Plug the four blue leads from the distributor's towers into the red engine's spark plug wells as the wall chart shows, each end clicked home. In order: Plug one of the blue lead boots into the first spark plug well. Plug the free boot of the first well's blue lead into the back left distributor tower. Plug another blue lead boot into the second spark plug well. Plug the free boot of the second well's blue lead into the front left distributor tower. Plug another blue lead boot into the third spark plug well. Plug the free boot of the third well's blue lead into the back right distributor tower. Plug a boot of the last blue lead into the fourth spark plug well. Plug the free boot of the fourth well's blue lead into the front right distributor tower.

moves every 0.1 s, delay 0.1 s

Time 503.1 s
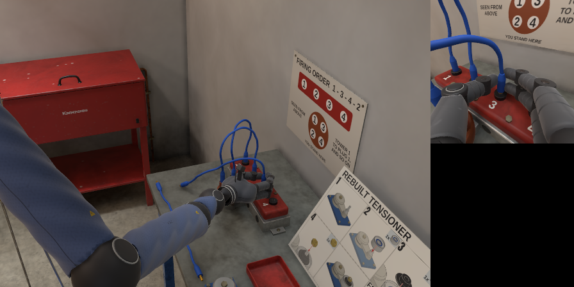C533 R543722543564525573575501434008t500482676i515511678m485515677e454652387

R499508501
R498510501i500485494
R498512501t500517493
hold
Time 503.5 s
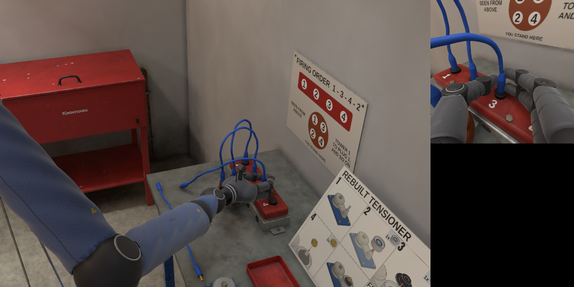C533 R543723543563526573575501434008t500482676i515510678m485514677e454652388

hold
hold
R498502500
R498498501i500486494
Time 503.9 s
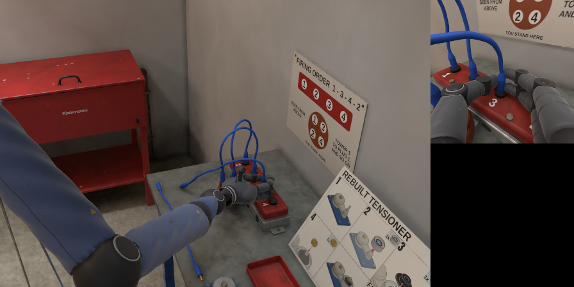C533 R543724543563526573575501434007t500482676i515510678m485514677e454653388

R498497501t500513495i500491496m500492497
Rt500504499i500501499m500499500
Rt500498501i500508500m500504501
Rt500497501i500509500m500505501
